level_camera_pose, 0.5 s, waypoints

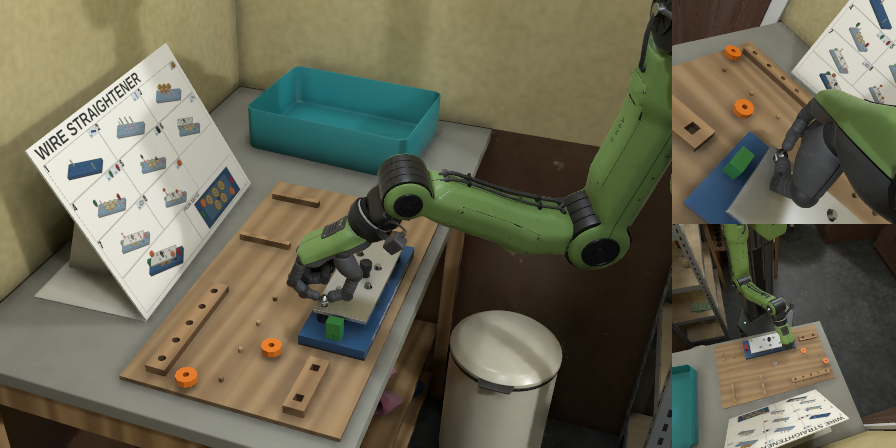R -4 751 931, 0 100 0, -99 0 16, 3, tips 18 33 107, 19 58 108, 6 44 67, -10 41 60. Base. Camera 808, 1 55 83, 100 -2 0
R499688483500600500401500516003t500500500i500500500m500500500r500500500 B500500500

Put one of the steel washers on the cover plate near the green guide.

R499689483500600500401500516000t500502499i500497498r500501499
